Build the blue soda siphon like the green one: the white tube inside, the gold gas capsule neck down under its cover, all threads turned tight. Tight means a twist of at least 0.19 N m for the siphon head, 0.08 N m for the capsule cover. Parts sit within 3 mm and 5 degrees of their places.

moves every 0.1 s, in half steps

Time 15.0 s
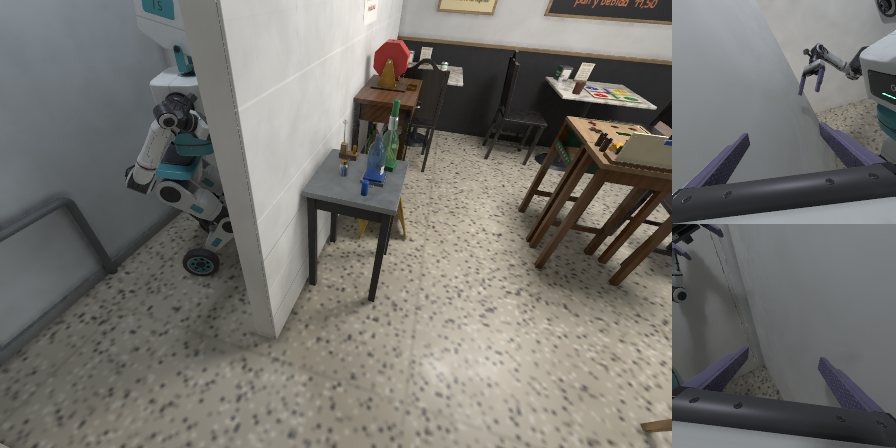C540 R408629531562548562562518423128e324658488 L428586635514536408408539501128e394630715

hold
E491503
E468512
E435525
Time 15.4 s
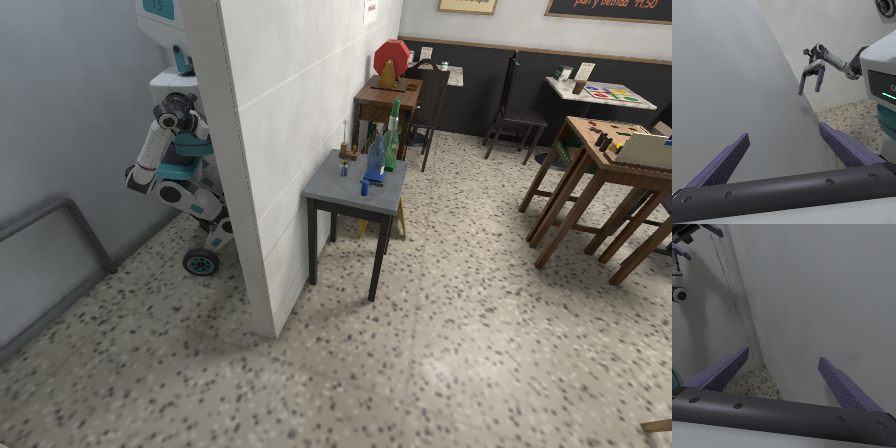C540 R408629531562548562562518423128e324658488 L428585635514536408408539501128e394630715

E403538
E378547
E365551
E366551
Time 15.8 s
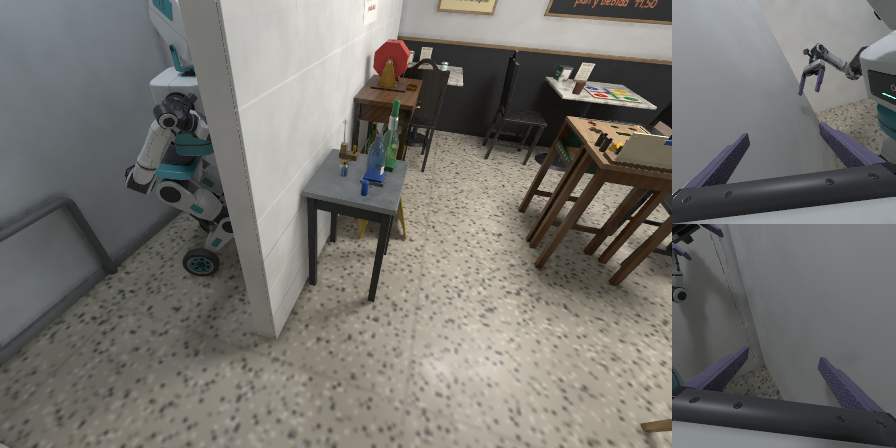C540 R408629531562548562562518423128e324658488 L428586635514536408408539501128e394630715

E382545
E410534
E446521
hold
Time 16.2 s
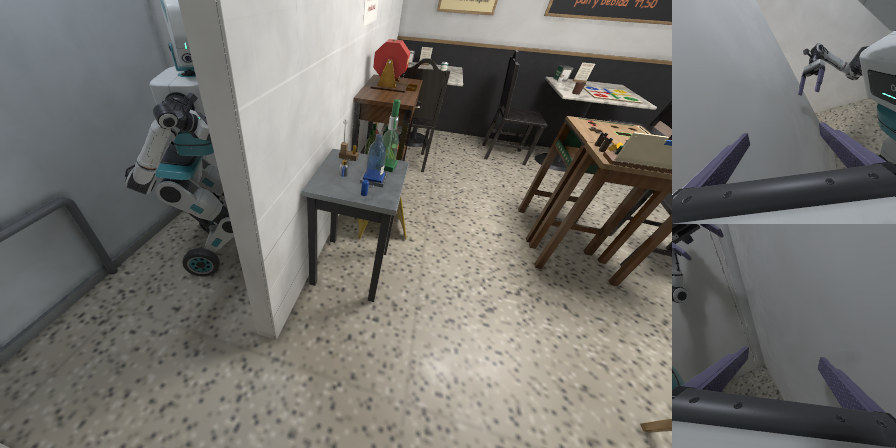C540 R408629531562548562562518423128e324658488 L428586635514536408408539501128e394630715

hold
hold
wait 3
B499500499
B490500493
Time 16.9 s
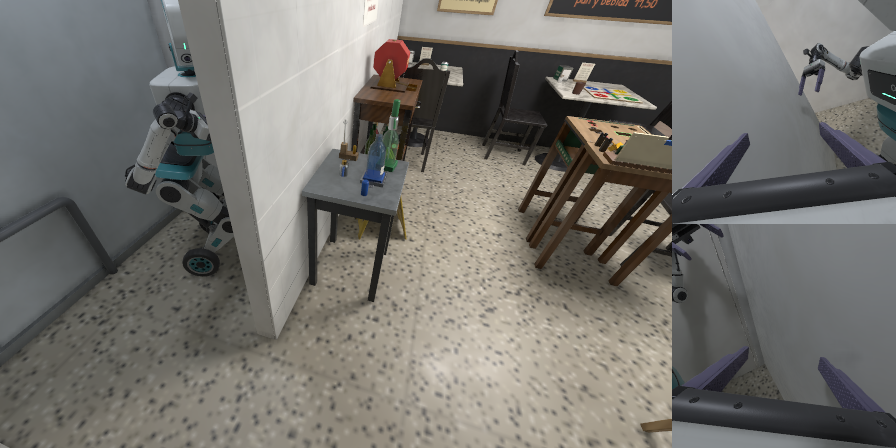C540 R408629530562548562562518423128e324658488 L428586635514536408408539501128e394630715

B476500483
B462501474
B457501471
L498500499 B463501475
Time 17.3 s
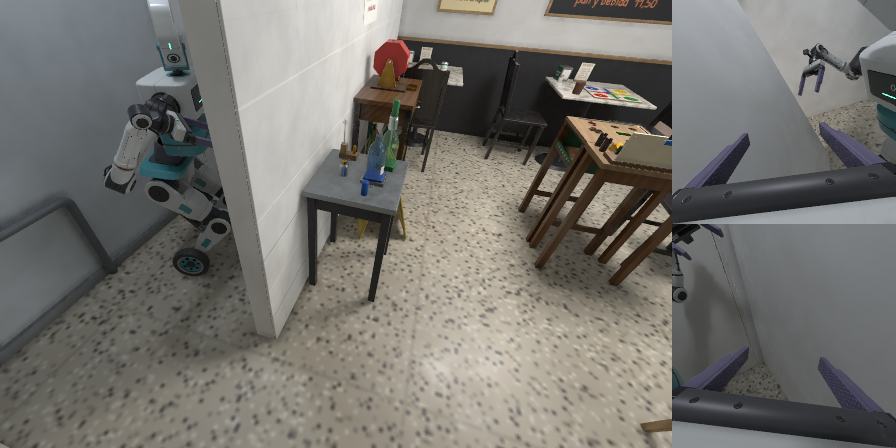C540 R391629525566548558557518420128e302658488 L418586628509536407408539506128e387630709

B478501484
L506502502
hold
hold
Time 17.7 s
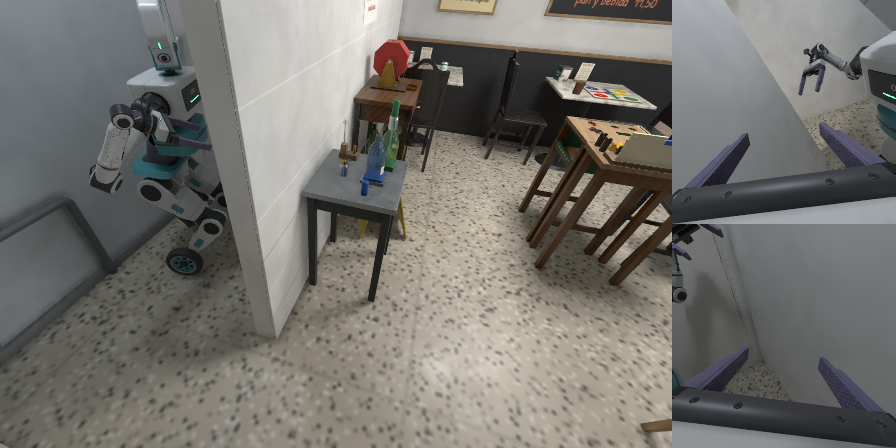C540 R380629522568548555554518418128e292658488 L410585624505536407408539510128e384630707

hold
hold
hold
R500502500
R503508497501502503500
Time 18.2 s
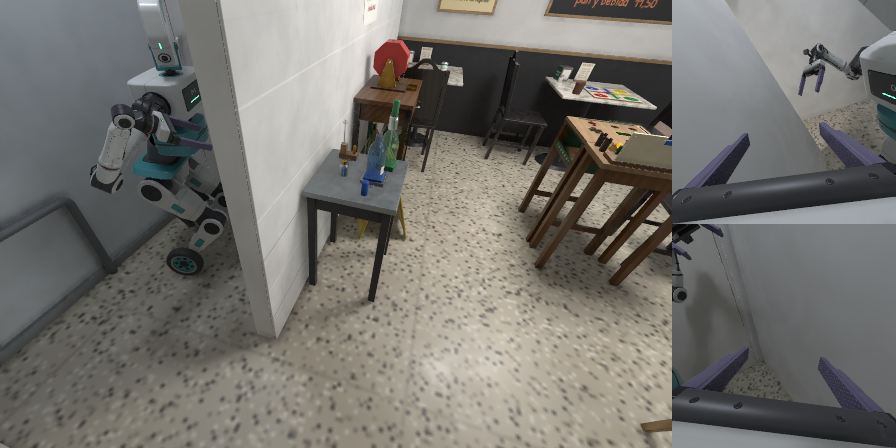C540 R380629522568548555554518418128e293658488 L410585625505536407408539510128e384630707

R508522495502504505500
R514538491502508507500e498512512
R520556486502510511500e495520518
R520574486504512517500e491524522
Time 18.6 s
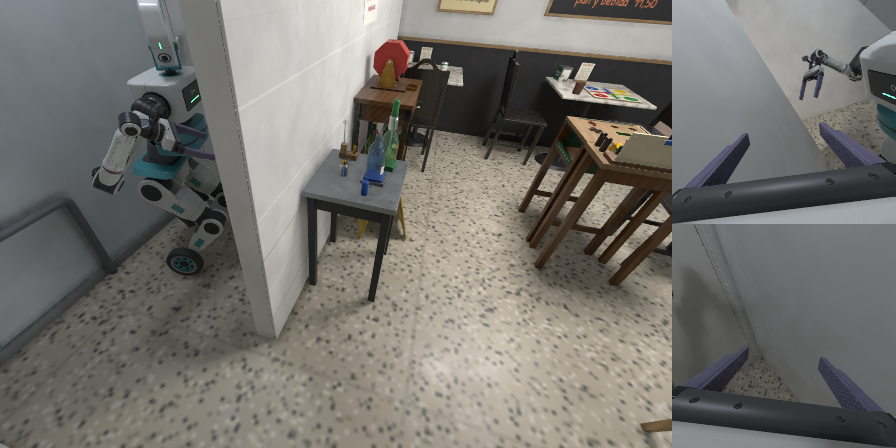C540 R384639520567552552547524415128e292661491 L410585625505536407408539510128e384630707

R521592489504514519500e487528527
R520606493502516522500e485532533
R515618499503516525500e485534539
R509628510501514526500e485536546
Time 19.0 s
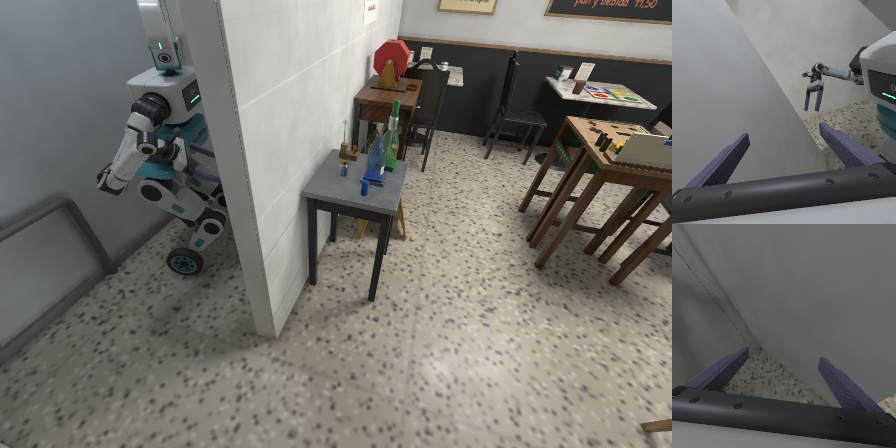C540 R388664519563562547532534412128e289668498 L410585625505536407408539510128e384630707

R502634522501512526500e483536549
R495634536501512526500e485536556
R490632550499508525500e484534558
R485624563497506525500e485530561
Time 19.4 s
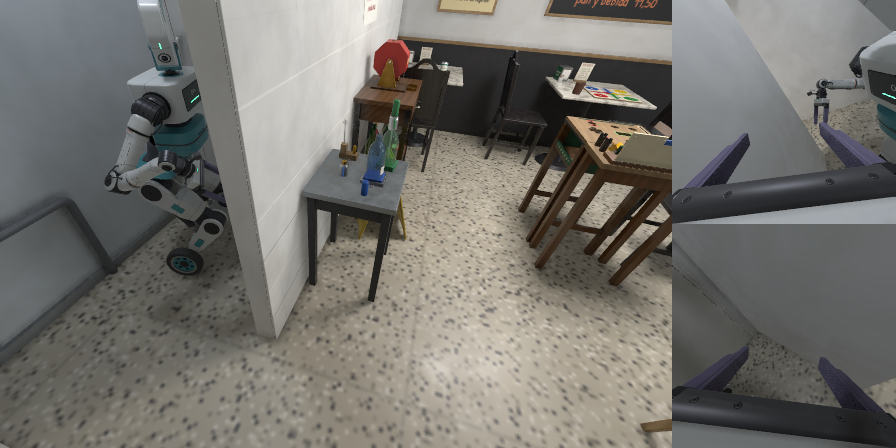C540 R387693529553573543519539410128e285676510 L410585625505536407408539510128e384630707

R480614574496504522500e486528563
R480598585497500518500e488526564
R480582591499498515500e490522565
R481566594498496512500e490520565
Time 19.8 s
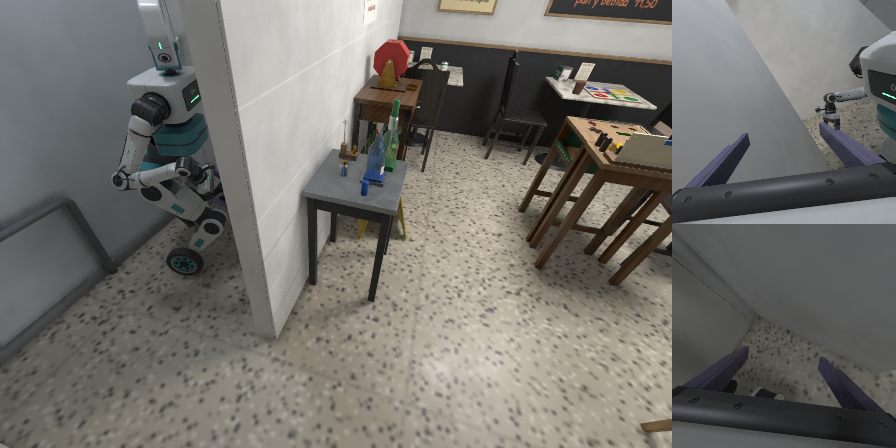C540 R383714548544580542514540409128e282682525 L410585624505536407408539510128e384630707

R484550592497496507500e492516561
R488534587499496504500e493512557
R488522581499496504500e495508552
R492514572499496502500e497506546
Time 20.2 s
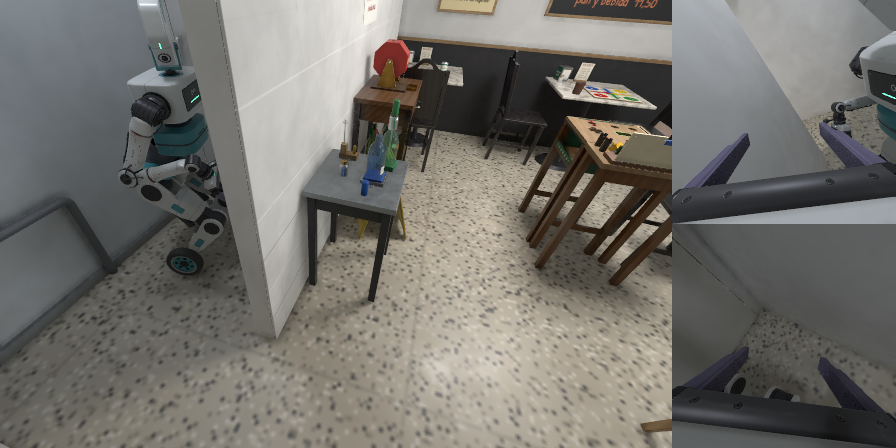C540 R380720567540582541515539409128e281685538 L410585625505536407408539510128e384630707

R495506562500496500500e498504540
R498502551501496498500e499502532
R499498536
R500498523
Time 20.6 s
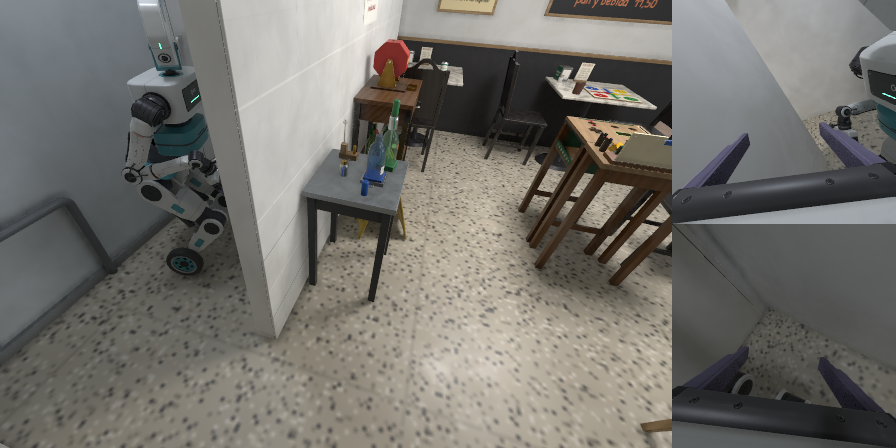C540 R380721577540581542518538409128e280685545 L410585625505536407408539510128e384630707

R499500513
hold
hold
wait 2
L503506499
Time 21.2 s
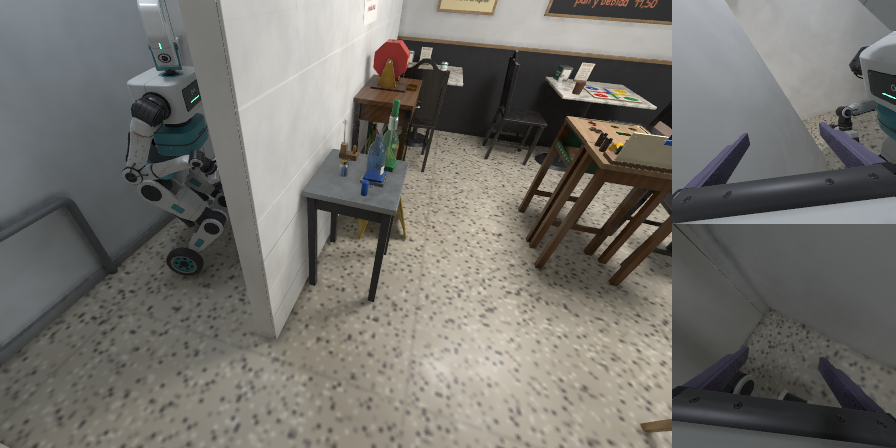C540 R380721578540581542518539409128e280685546 L410585625505536407408539510128e384630707

L508516497500498504500
L513526494500494506500e498520495
L518536492502494507500e497530490
L521548489501492509500e495536490
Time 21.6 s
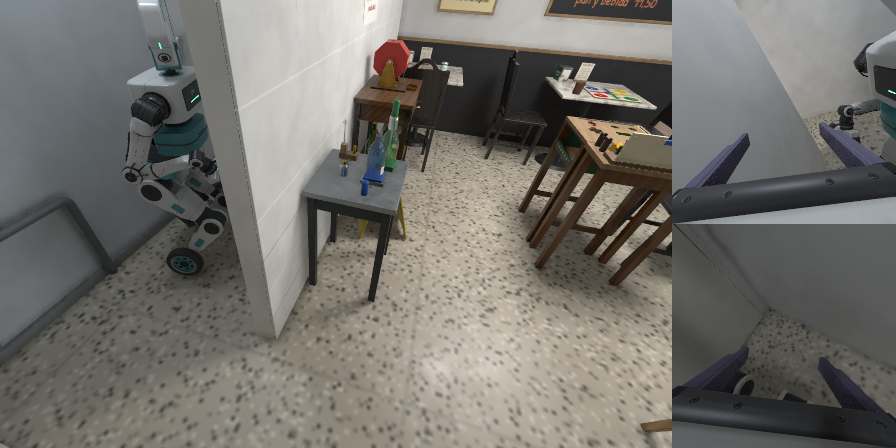C540 R380721578540581542518539409128e280685546 L413591623507536407407535507128e383635706

L524560488501490513500e492546488
L526568488501488515500e488552487
L527578487502486518500e484558485
L525588484502486518500e479566483
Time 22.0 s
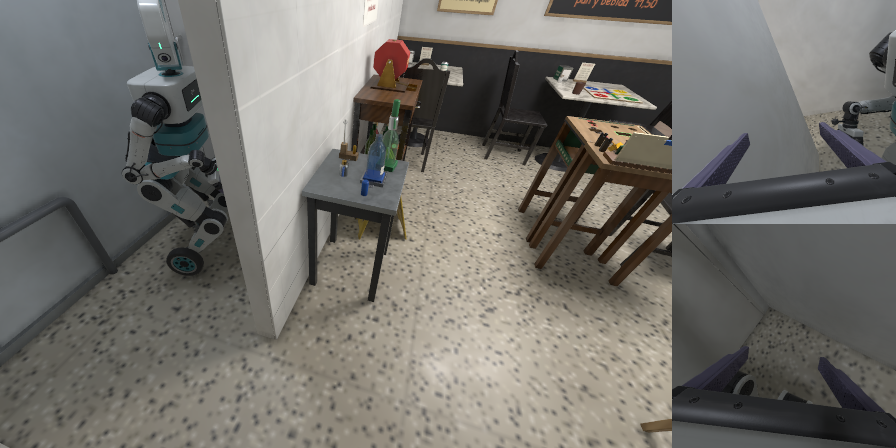C540 R380721578540581542518539409128e280685546 L419606621511538408403524498128e381646703

L523594485501484520500e473568481
L520600486500482522500e465572480
L515606489502480522500e458574480
L511612489502478522500e451576477
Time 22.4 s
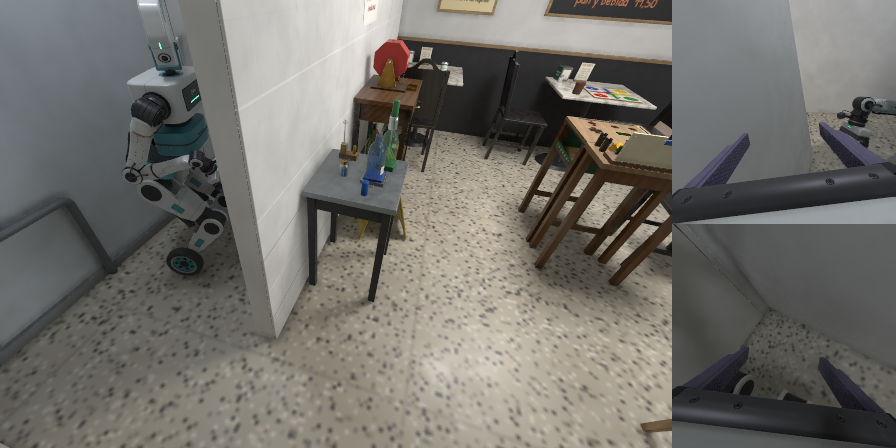C540 R380721578540581542518539409128e280685546 L423628617517540410401508485128e373662698

L504616491501478524500e440574477
L498616495501476526500e432572476
L490616498501474526500e424568475
R500500500 L482616502503474527500e416564472
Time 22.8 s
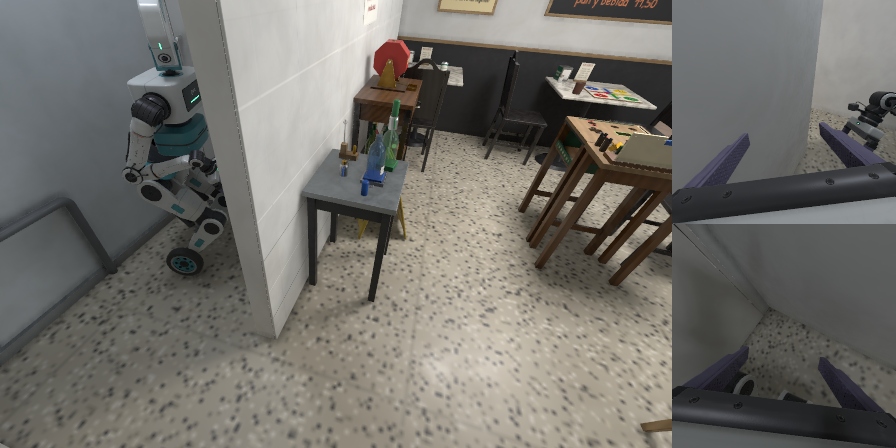C540 R380721578540581542518539409128e280685546 L423654616525545414406490467128e358679693

L476614506503472527500e412556473
L470610510503472525500e407550475
L465606514505472526500e403542474
L459602518504470527500e401532473
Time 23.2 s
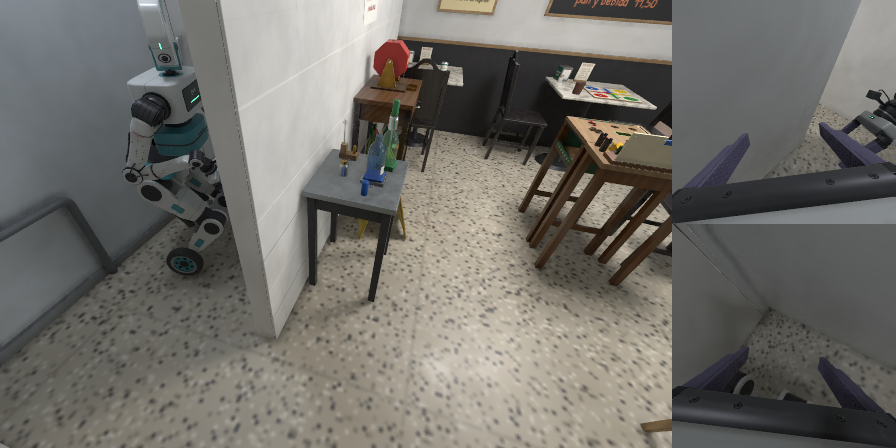C540 R380721578540581542518539409128e280685546 L416678618533552421419473448128e337690687

L455596523505470526500e398524476
L449590528506470524500e400514477
L445582531508472524500e402506475
L445574532508472524500e409500476
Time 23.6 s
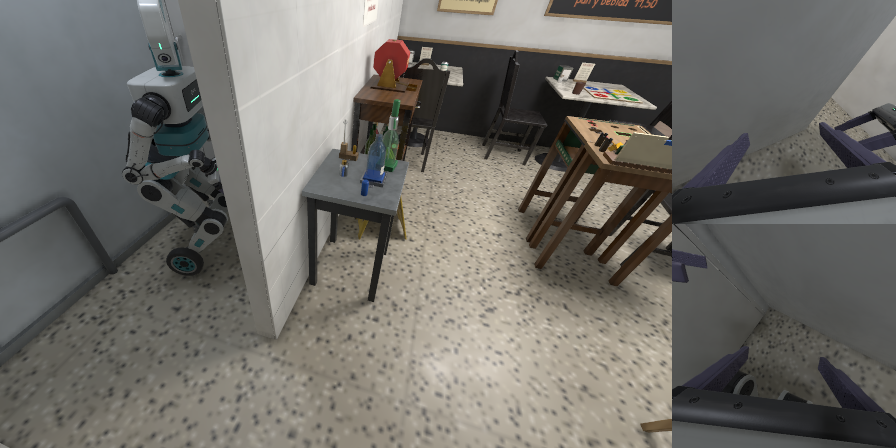C540 R380721578540581542518539409128e280685546 L405698624540562432440462430128e314693681

L444568534509474523500e414494478
L443562536509476521500e420490480
L446552535508478518500e426486480
L449544534509480516500e434482483
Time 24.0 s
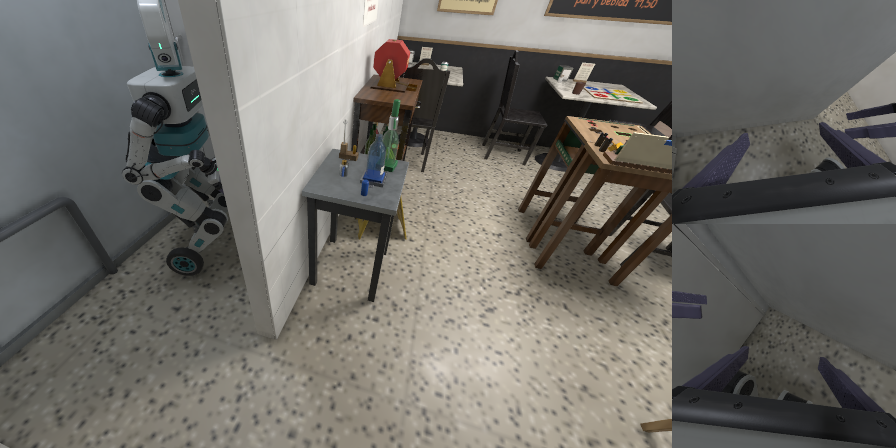C540 R380721578540581542518539409128e280685546 L393712632541572444461459418128e296691677

L452538531509480516500e444482485
L457532528508484514500e451482488
L463524524506486511500
L469518520507490509500
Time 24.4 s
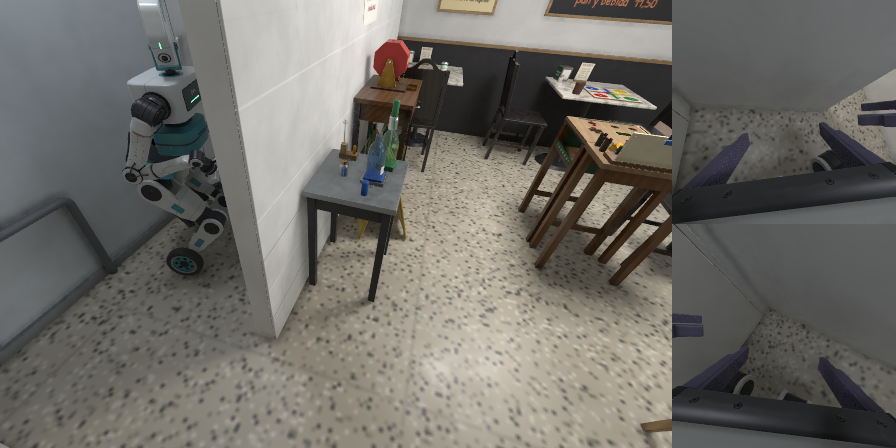C540 R380721578540581542518539409128e280685546 L383719638540579454476460411128e284687674

L477514515506492507500
L486510509
L492504503501498503500
hold
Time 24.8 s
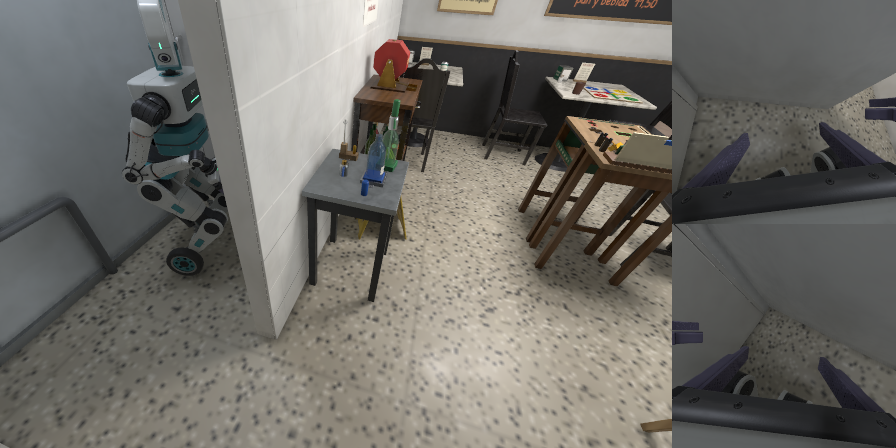C540 R380721578540581542518539409128e280685546 L380721641539581457481462409128e281685673

L500500500
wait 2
B500500499
B500500495
B500500489
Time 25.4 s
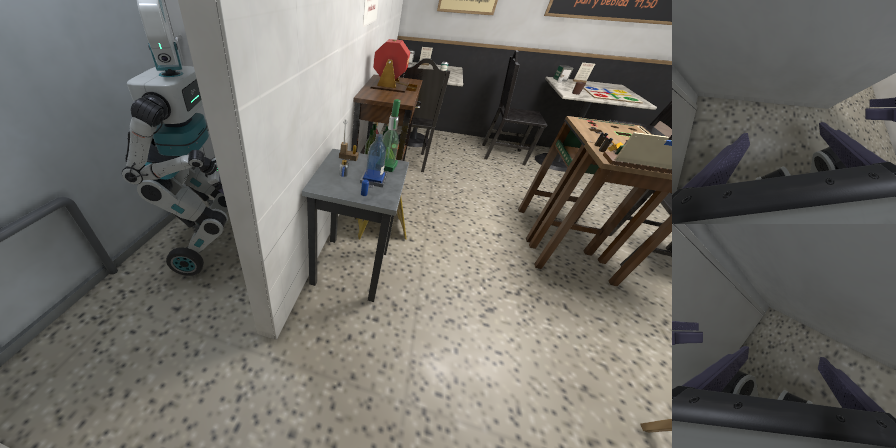C540 R379721577540581542517539409128e280685546 L380721640539582457481462410128e281685673

B500500482
B500500475
B500500469
R499500497 B500500463
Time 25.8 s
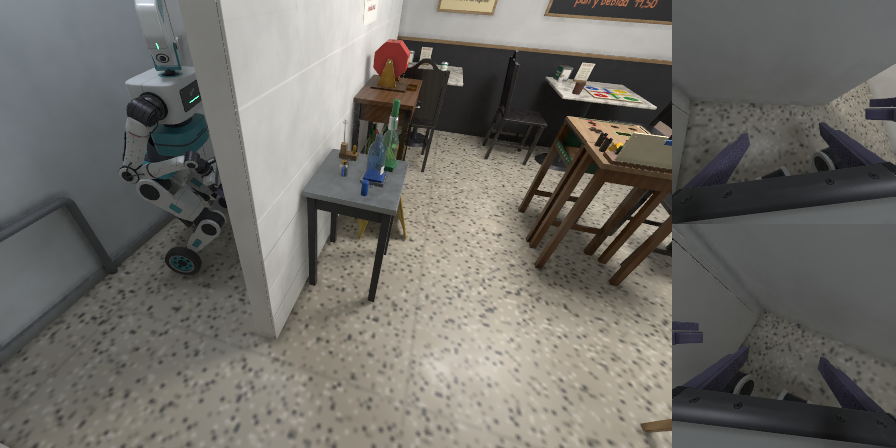C540 R377721572543581539510539408128e275685548 L382721635536582455474462411128e286685675

B500500457
L501500498 B500500452
B500500447
B500500442
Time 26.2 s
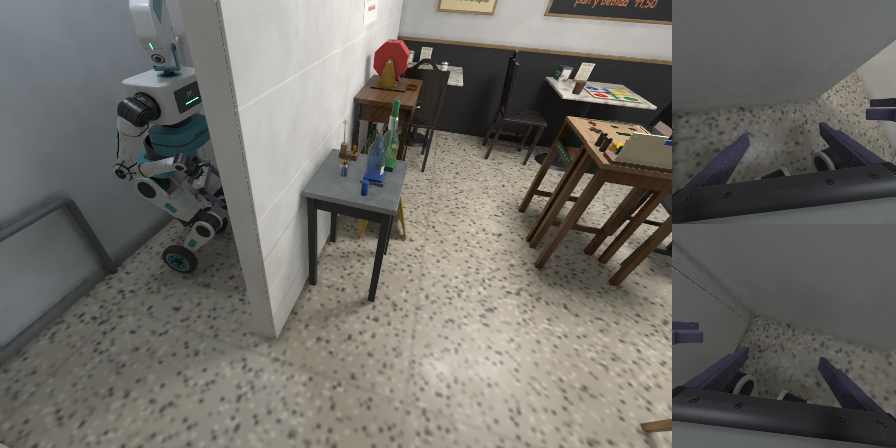C540 R370721561548581533497539408128e266685553 L385721623529582450462462416128e296685677

B500500438
B500500434
B500500429
B500500426
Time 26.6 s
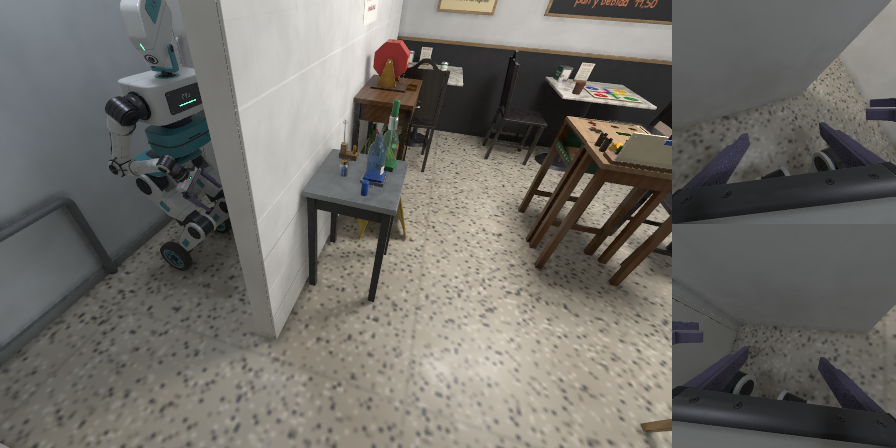C540 R361721551553581524481539410128e256685562 L386721609520582446448462424128e309685677

B500500424
B500500421
B500500419
B500500418
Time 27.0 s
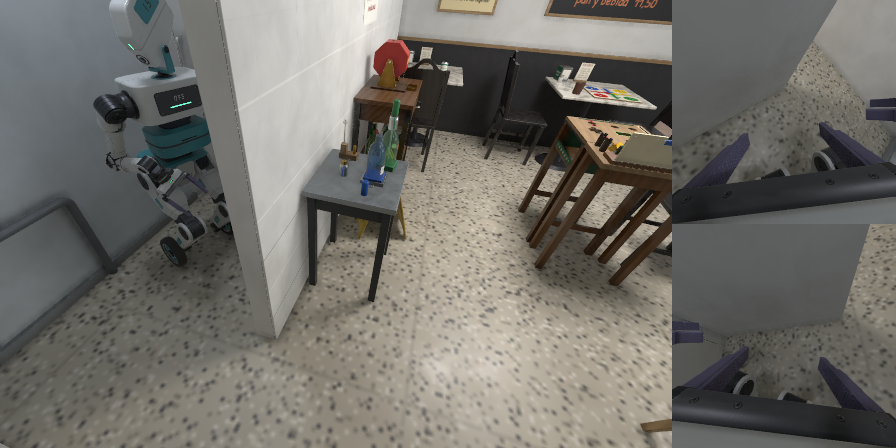C540 R343721538558581509458539418128e246685575 L383721587504582442429462441128e326685674

B500500417
B500500416
B500500417
B500500418
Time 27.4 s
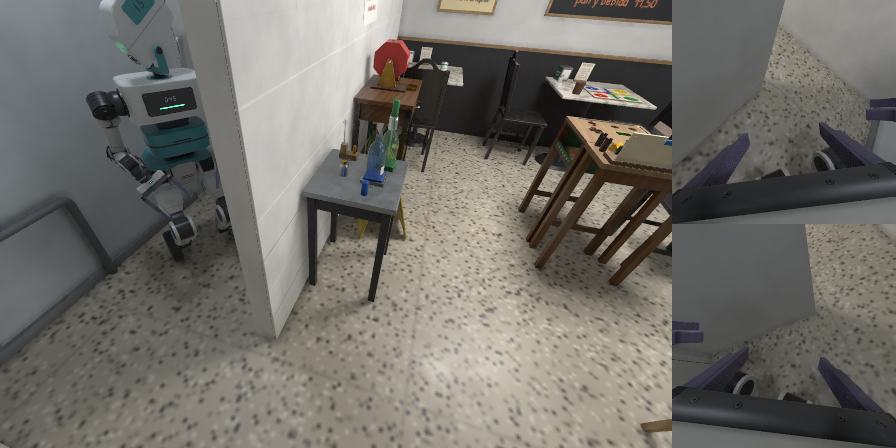C540 R326721531558581495440539430128e239685591 L376721570491582443418462458128e341685666

B500500419
B500500420
B500500422
B500500424
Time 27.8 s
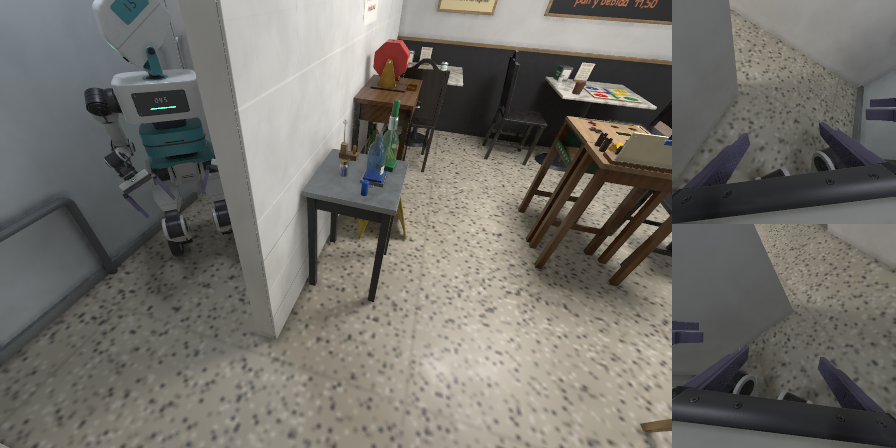C540 R303721528555581480423539449128e236685608 L362721552476582448409462482128e354685655

B500500428
B500500431
B500500435
B500500440
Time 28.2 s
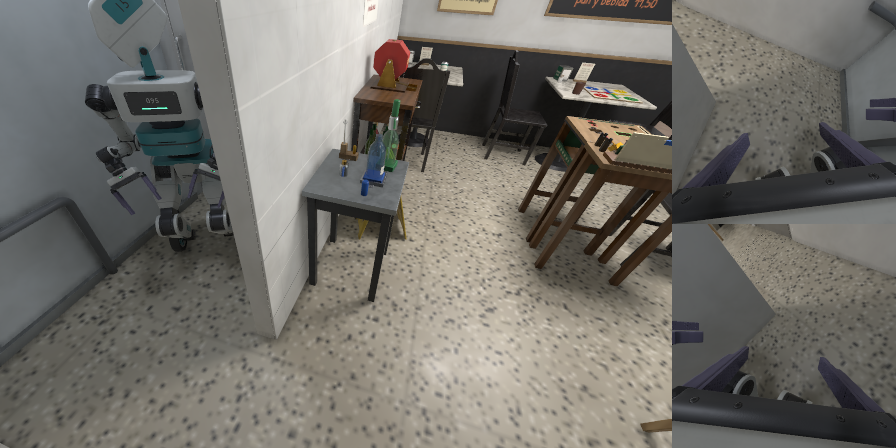C540 R288721529550581470415539465128e237685622 L350721542466582453408462500128e363685644

B500500445
B500500449
B500500454
B500500460
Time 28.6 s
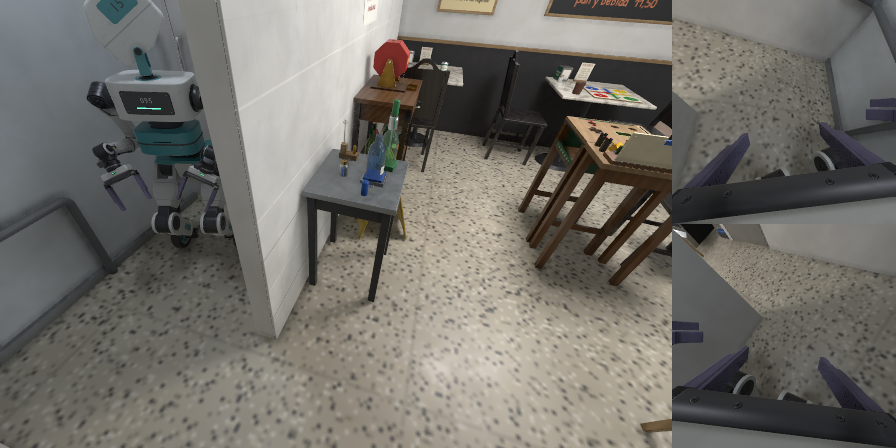C540 R274721534543581461410539481128e240685633 L337721534458582460409462517128e367685634

B500500466
B500500472
B500500478
L502500501 B500500485
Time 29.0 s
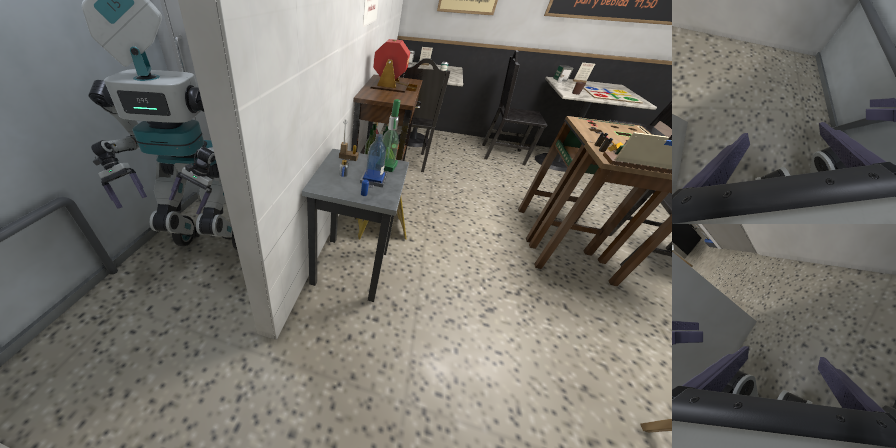C540 R267721537540581457408539489128e243685638 L330721532455582464411462525128e369685628

R502500499 B500500491
B501500497
B506500500
B514500501
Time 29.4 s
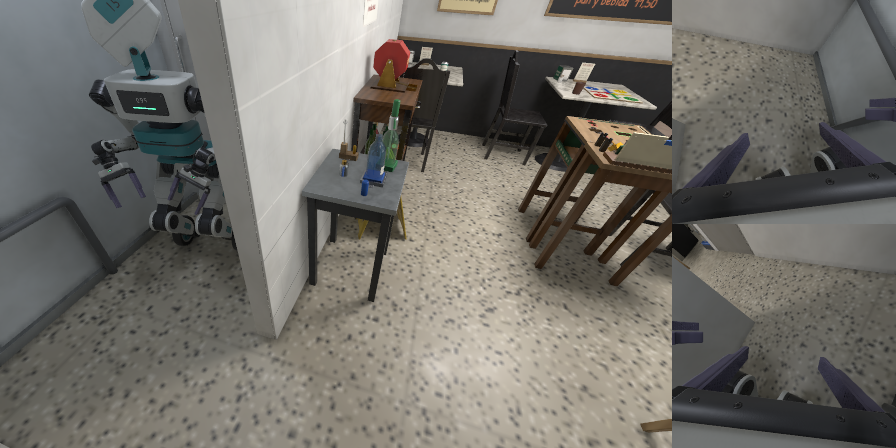C540 R266721536539581457408539490128e243685638 L329721531454582464411462527128e370685626

B524500500
B533500500
B541500500
B548500500
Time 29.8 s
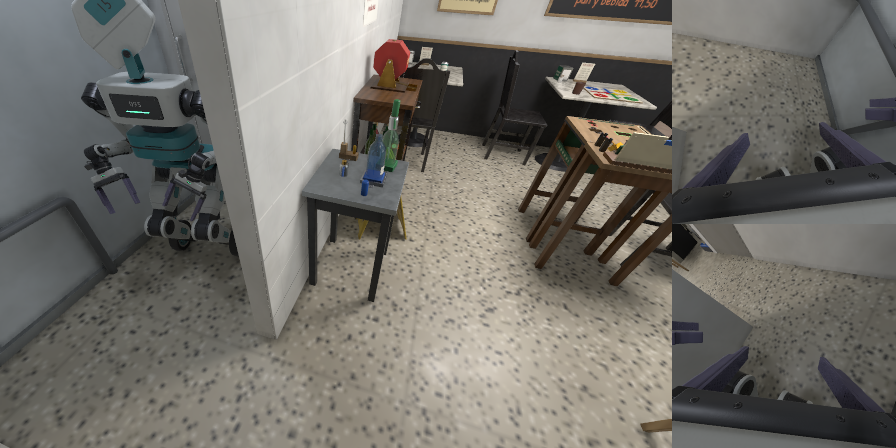C540 R265721523539581457408539490128e242685625 L328721517454582464411462526128e368685613

B554500500
B560500500
B564500500
B566500500
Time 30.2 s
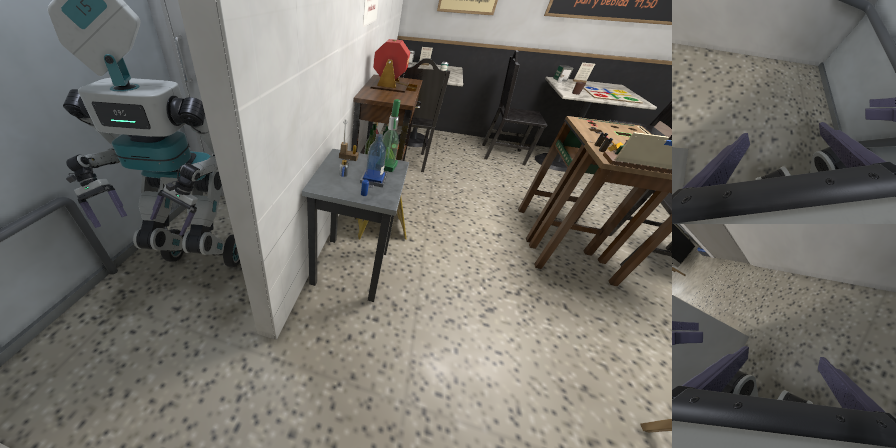C540 R262721497539581457408539490128e240685599 L325721491454582465411462526128e366685587

B567500500
B568500500
B567500501
B565500501
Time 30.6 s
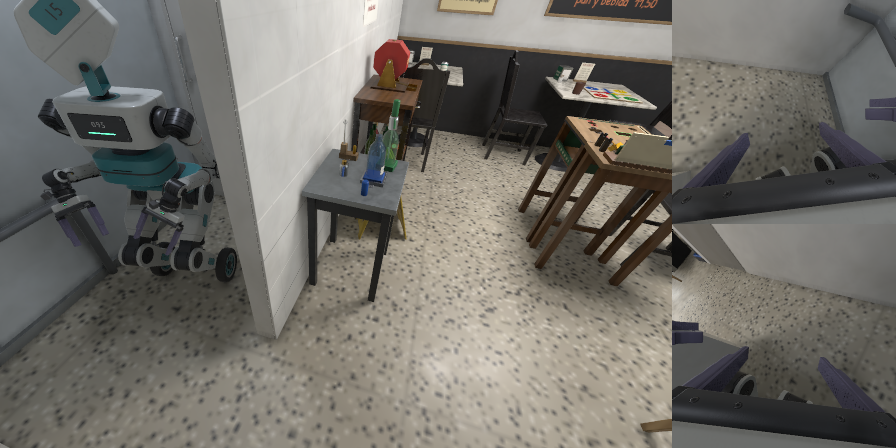C540 R260721467539581457408539490128e237685569 L323721461454582465411462526128e363685557

B562500500
B557500500
B551500500
B545500500
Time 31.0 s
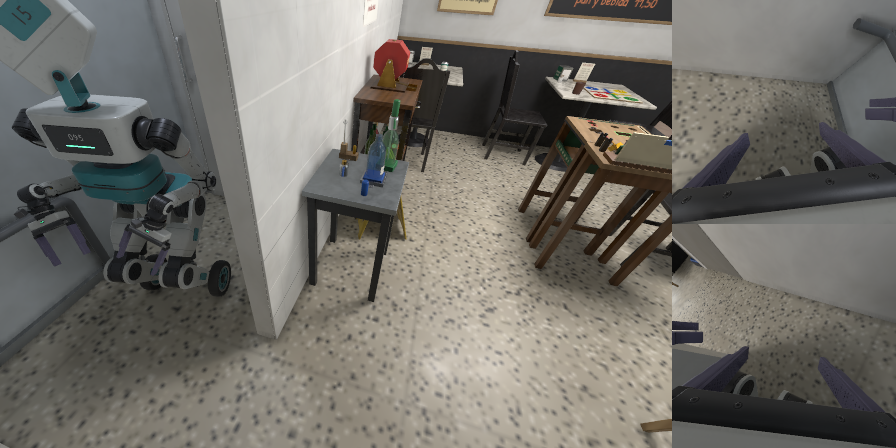C540 R258721441539581457408539490128e234685543 L320721436454582465411462526128e361685532

B538500500
B530500500
B521500500
B511500500
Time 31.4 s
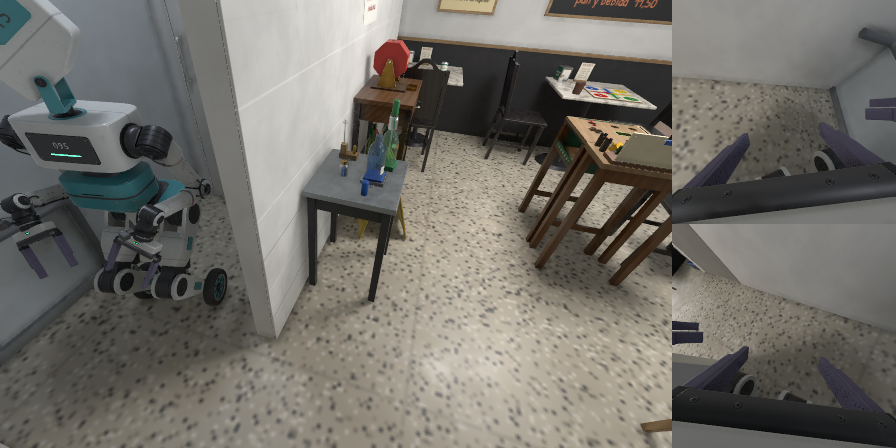C540 R256721427539581457408539490128e233685529 L319721422454582465411462526128e360685518

hold
hold
hold
hold
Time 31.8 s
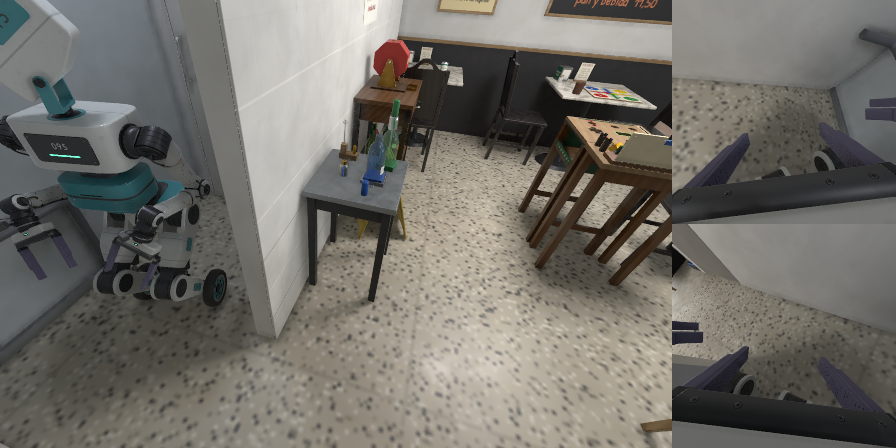C540 R256721427539581457408539490128e233685529 L319721421454582464411462526128e360685517

hold
B502500502
B509500512
B521501527
B534501542
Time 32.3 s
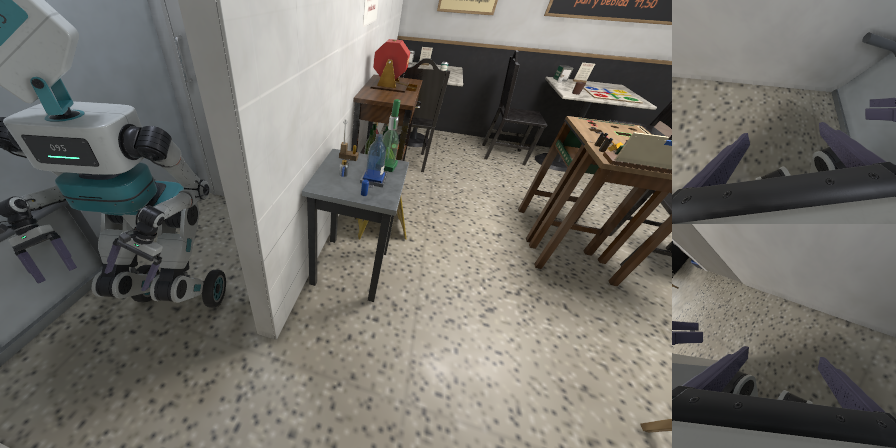C540 R259721422541581458409539486128e232685522 L322721419456582463410462523128e359685516

B544502555
R501500498 B550503563
R503500499 L502500501 B553503568
L502500501 B554503568
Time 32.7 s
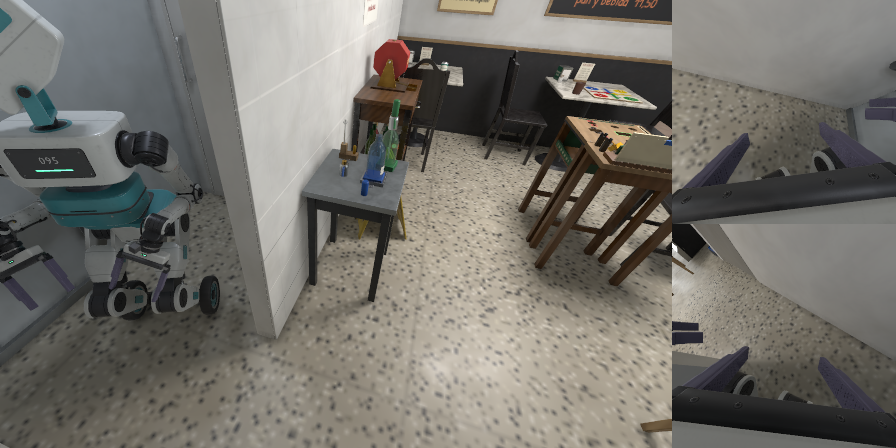C540 R274721395548581467413539470128e229685489 L337721404463582455408462506128e355685506

B551503565
B545503558
B536502547
B526501533
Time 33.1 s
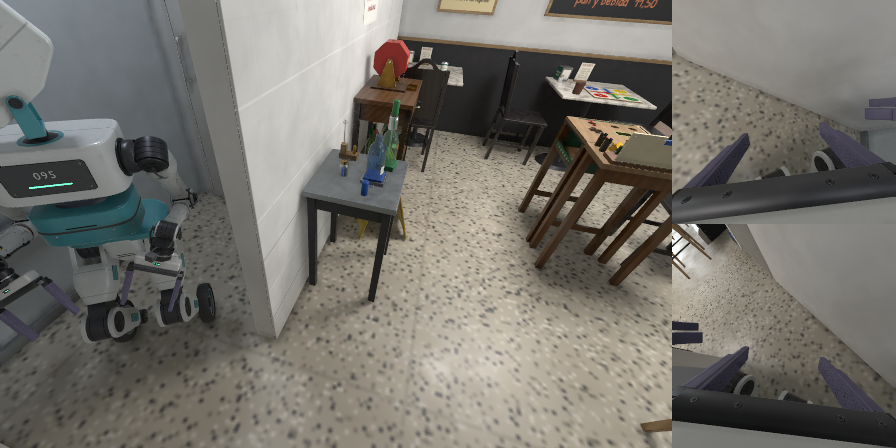C540 R293721373553582476420539455128e232685457 L353721393472582449408462489128e353685497

B514500518
R497500500 L500500500 B508500505
L498500499 B515500499
B529500498
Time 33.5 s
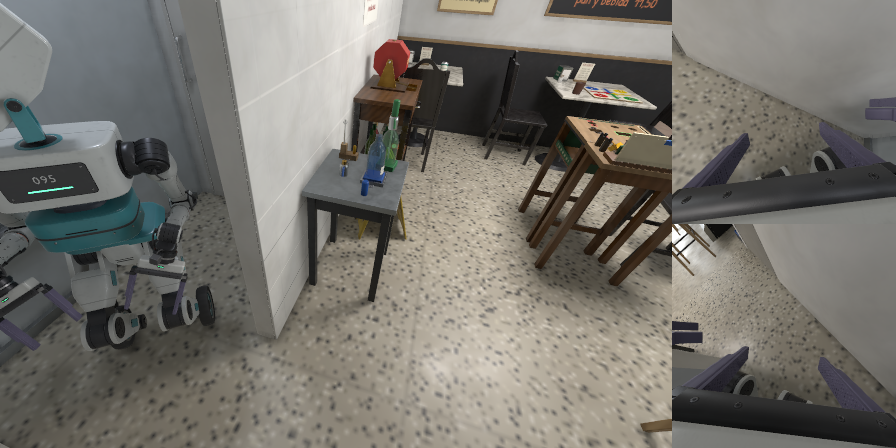C540 R298721367554581477421539452128e234685449 L357721388474581448409462487128e353685492

B539500499
L500500500 B538500500
B525500500
B510500502
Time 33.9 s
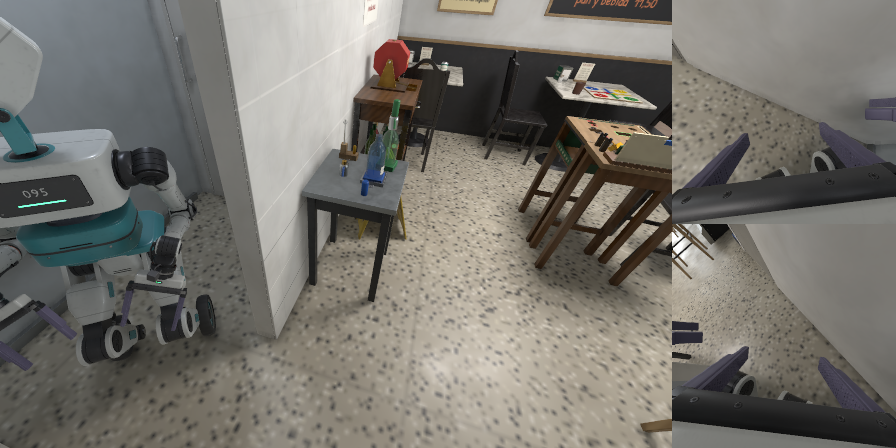C540 R303721352553582478421539453128e239685435 L362721374473582449409462486128e358685478

B506500508
B512500518
B522501528
B531501538
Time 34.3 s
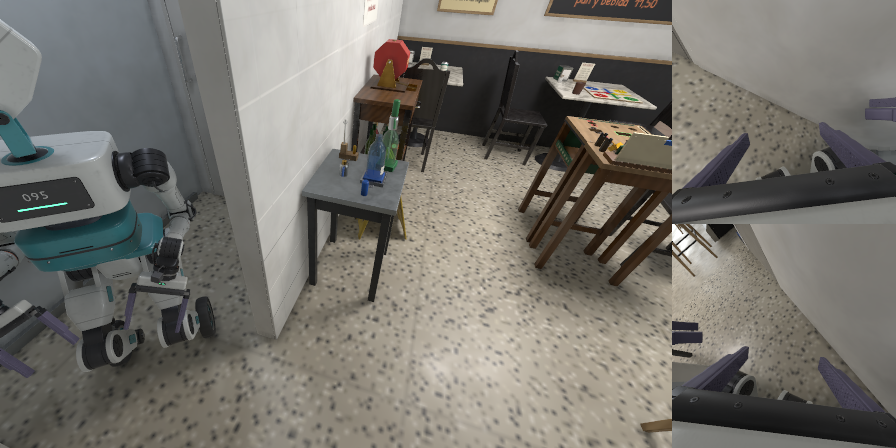C540 R309721348555581480423539448128e241685427 L367721372476582447409462482128e358685476

R503500500 B538502547
B544502556
L501502501 B550503563
B555503568
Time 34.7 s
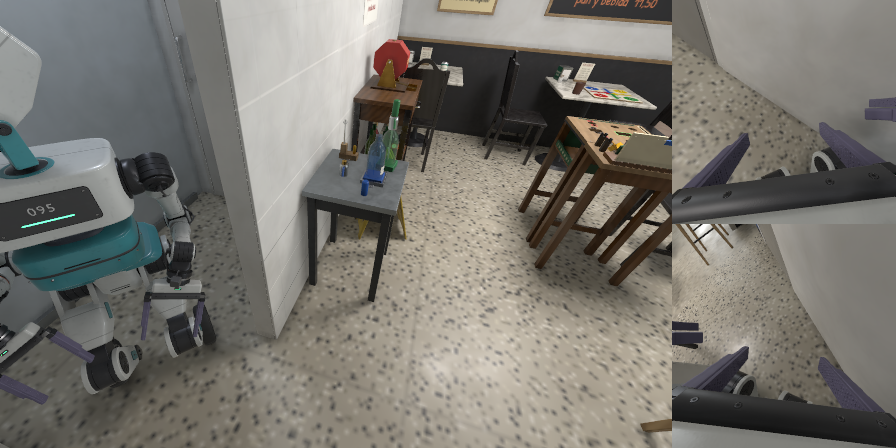C540 R331721332557581489433539436128e251685399 L384721366485582444414462467128e358685467

B558504572
B560504576
B562504578
B562505578
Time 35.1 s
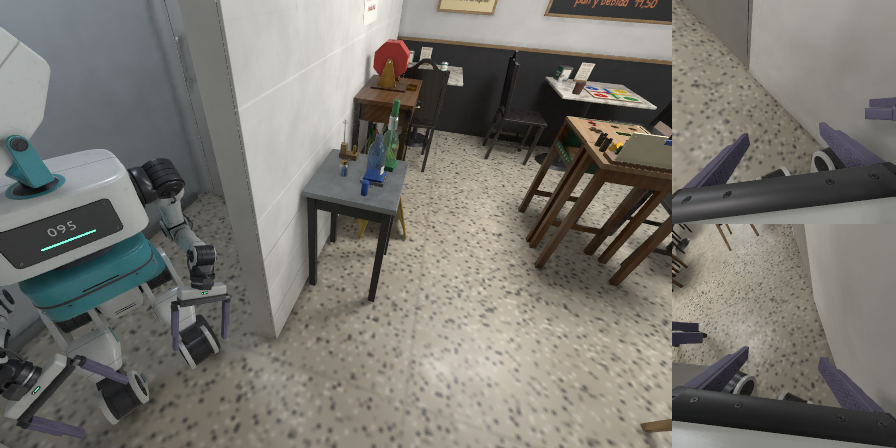C540 R366721316558581503449539423128e273685363 L410721362498582442423462448128e361685454

B561505577
B559504575
B556503571
B552503565
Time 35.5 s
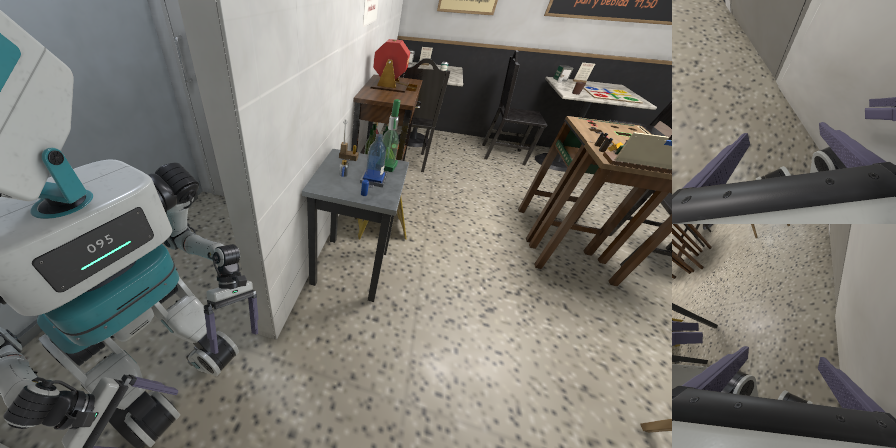C540 R403721309556581516468539413128e302685333 L436721364512582443437462432128e367685442

B547503559
B541502552
B534502543
B527501534
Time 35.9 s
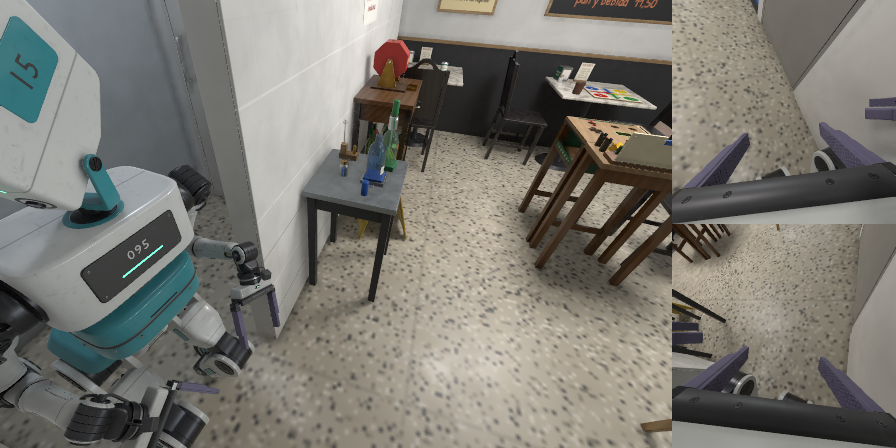C540 R430721310552582525483539409128e326685317 L453721369521582446449462423128e373685435

L500498500 B519500524
B511500513
R498498498 L500500498
hold
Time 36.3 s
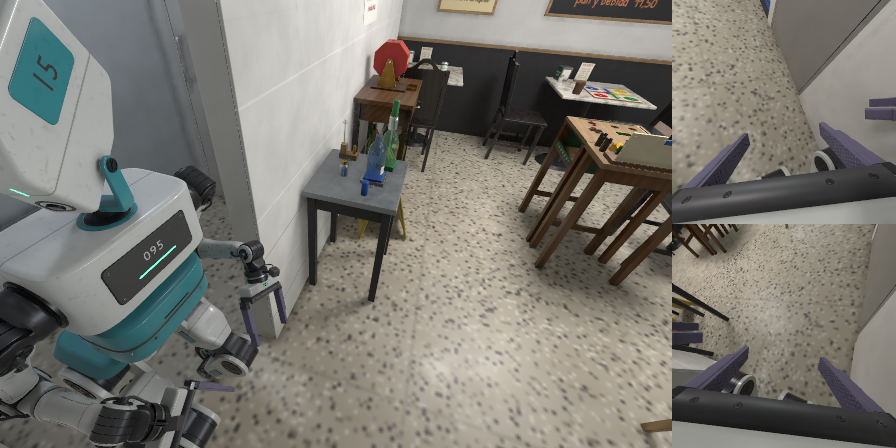C540 R438721311551582527487539409128e334685313 L459721371523582447453462420128e375685433

R498500500
hold
hold
hold
E509499
